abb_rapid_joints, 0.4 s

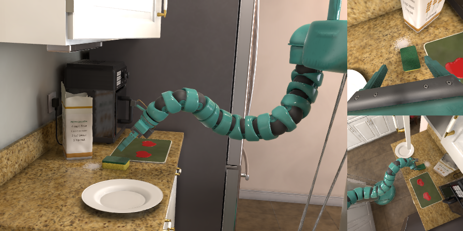R joints -50 14 29 21 28 -32 -147, 780 32 105, 66 1 -75, 1 -100 0, 100. Torso joints 724. Camera 370 1427 545, 16 -96 -22, -98 -17 5
MoveAbsJ [-50.0,13.8,29.3,21.1,27.7,-31.7,-147.0], vmax, fine, tool0;
g_MoveTo 100.0;
Set_torso [723.7];

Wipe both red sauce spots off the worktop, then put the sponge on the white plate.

MoveAbsJ [-49.1,13.6,29.3,21.1,28.6,-31.5,-148.0], vmax, fine, tool0;
